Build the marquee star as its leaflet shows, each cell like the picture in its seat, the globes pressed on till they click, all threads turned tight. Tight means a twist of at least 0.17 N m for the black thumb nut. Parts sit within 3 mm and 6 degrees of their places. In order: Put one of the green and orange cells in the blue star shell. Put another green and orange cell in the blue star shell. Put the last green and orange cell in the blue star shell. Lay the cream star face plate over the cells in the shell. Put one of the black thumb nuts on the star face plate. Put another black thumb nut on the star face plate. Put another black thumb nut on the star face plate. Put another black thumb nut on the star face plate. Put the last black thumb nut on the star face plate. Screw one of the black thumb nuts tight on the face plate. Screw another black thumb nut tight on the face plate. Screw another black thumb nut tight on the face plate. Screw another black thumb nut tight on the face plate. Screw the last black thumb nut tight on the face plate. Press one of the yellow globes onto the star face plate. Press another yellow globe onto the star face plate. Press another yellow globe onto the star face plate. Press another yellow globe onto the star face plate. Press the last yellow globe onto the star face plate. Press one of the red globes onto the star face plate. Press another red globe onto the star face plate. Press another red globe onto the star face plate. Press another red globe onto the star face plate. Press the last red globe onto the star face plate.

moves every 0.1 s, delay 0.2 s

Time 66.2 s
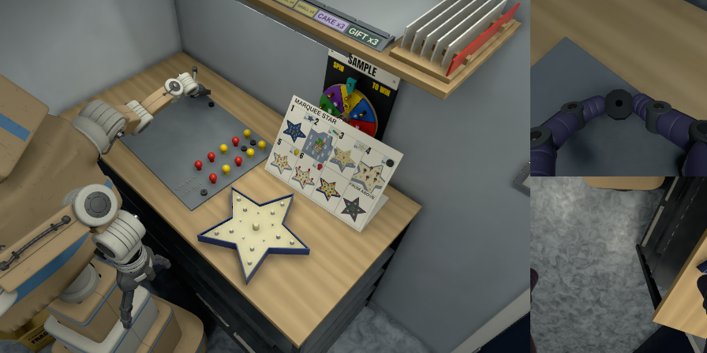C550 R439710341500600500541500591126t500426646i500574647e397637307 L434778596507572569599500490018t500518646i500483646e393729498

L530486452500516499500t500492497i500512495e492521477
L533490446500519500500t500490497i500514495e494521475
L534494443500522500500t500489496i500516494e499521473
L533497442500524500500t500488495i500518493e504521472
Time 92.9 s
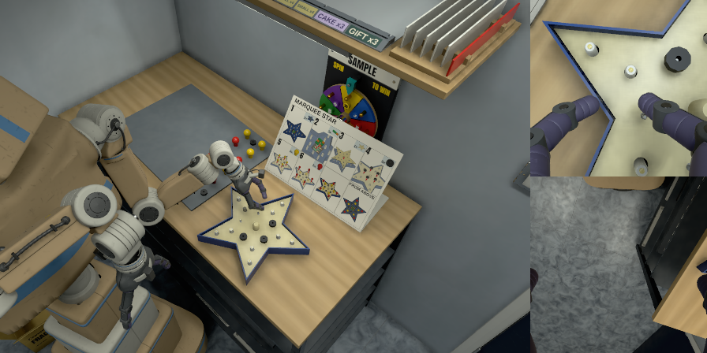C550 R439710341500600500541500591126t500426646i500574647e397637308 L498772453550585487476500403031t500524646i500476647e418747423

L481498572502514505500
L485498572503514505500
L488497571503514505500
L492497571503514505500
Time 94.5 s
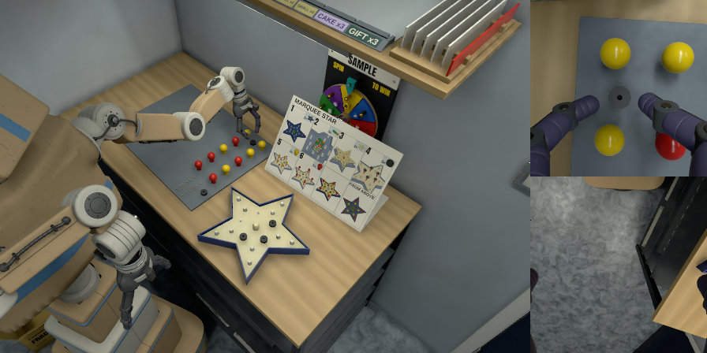C550 R439710341500600500541500591126t500426646i500574647e397637307 L491773529529593476435500424031t500524646i500476647e440722484

L499503499
L499510498
L499517498500501500500
L499519498
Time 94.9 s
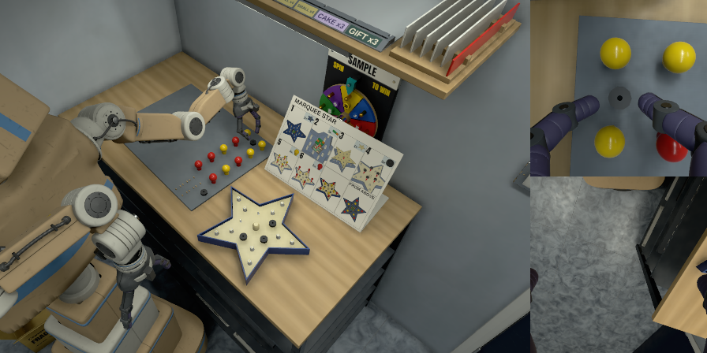C550 R439710341500600500541500591126t500426646i500574647e397637307 L491776528528593475435500424031t500524646i500476647e440722484

L498517499
L498513499t500494500i500505500
L498506499
L499501499t500494500i500505500
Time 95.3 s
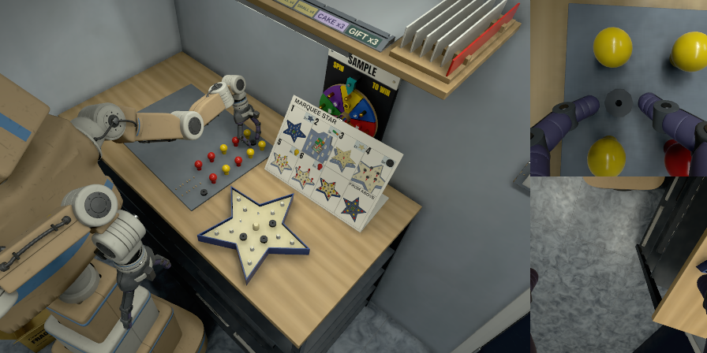C550 R439710341500600500541500591126t500426646i500574647e397637307 L492783528528593475434499425027t500522646i500478647e438722485

Lt500494500i500505500
Lt500497499i500503499
Lt500493497i500511496
Lt500488495i500518493
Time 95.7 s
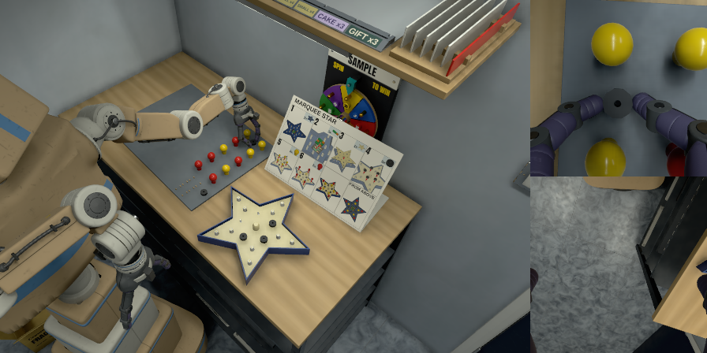C550 R439710341500600500541500591126t500426646i500574647e397637307 L491783528528593475434500425022t500519647i500480647e438722486

R498498499 Lt500486494i500519492
R498494499e501496502 L498494499i500519493e499495501
R498487499e501488503 L498486498t500487495e500487500
R498478499e500480503 L498477499t500489496i500516494e501479500
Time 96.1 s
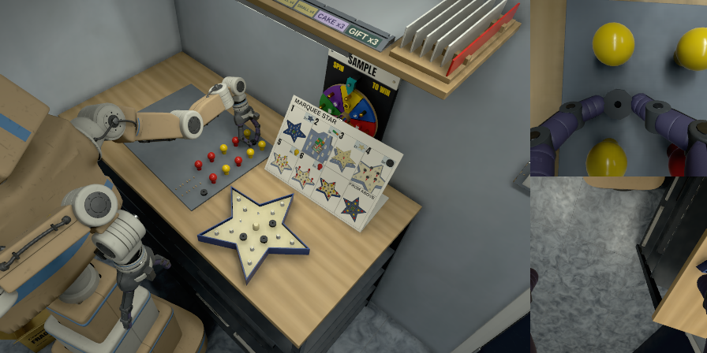C550 R439708341500600500541500591126t500426646i500574647e397637307 L492782528528593475434500425019t500517645i500482646e438722486

R497473499e499476505 L498471499t500494498i500510497e502476499
R497473499e500477505 L498471499t500495499i500508498e501476500
R498476499e501479505 L499475498e501477501
R498479500e501480505 L499478499i500509497e500477502
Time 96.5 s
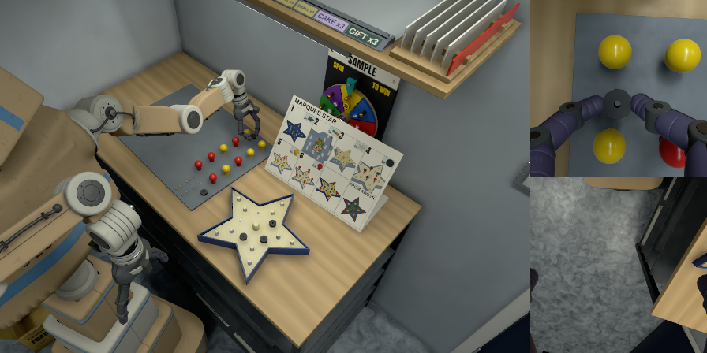C550 R439698341500600500541500591126t500426646i500574647e396628308 L492772528528593475434500425020t500518646i500481647e439714485

R498480500e501481504 L498478499e500477502
R498480499e502481503 L498478499e500478501
R498482499e503482502 L498481499e500477502
R498489499e503488501 L498488499e500481502
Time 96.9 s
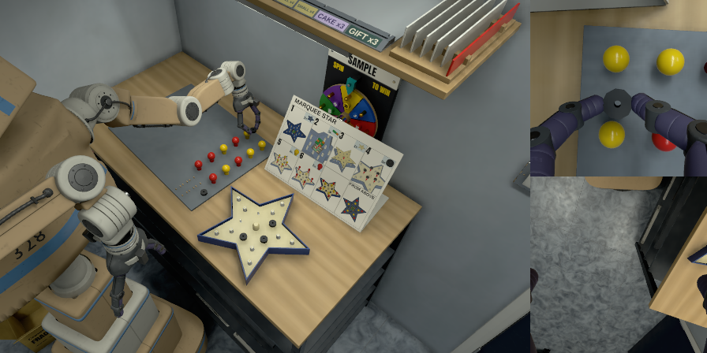C550 R439690341500600500541500591126t500426646i500574647e396619308 L492764528528593475434500425020t500518646i500481647e439705485

Le500489502
hold
hold
hold
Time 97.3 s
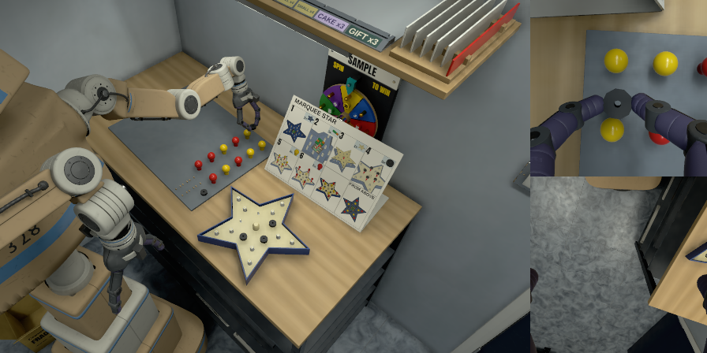C550 R439689341500600500541500591126t500426646i500574647e397616307 L492762528528593475434500425020t500518646i500481647e439701485

L498497490500498500500
L497496479500496500500
L495497463501493500500t500494498i500510497
L494497451500489500500t500492497i500512496
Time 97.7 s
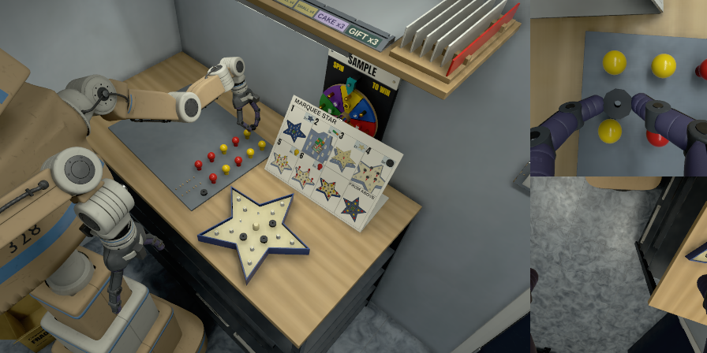C550 R439688341500600500541500591126t500426646i500574647e396616307 L491762525529593476436500423020t500518646i500481647e439705480

L493498439500485500500t500491497i500514495
L493498434499481499500t500489496i500516494
L492498432499479499500t500488496i500518493
L492499432499477500500t500487495i500519492
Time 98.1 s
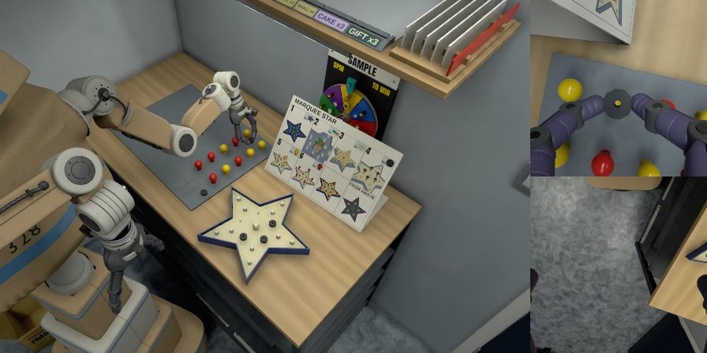C550 R439689341500600500541500591126t500426646i500574647e396616307 L489761499534593485457501410019t500517646i500482647e433721456

L493499433499476501500t500488495
L493499432499475500500i500520492
L494499433499476499500
L494501431499476499500
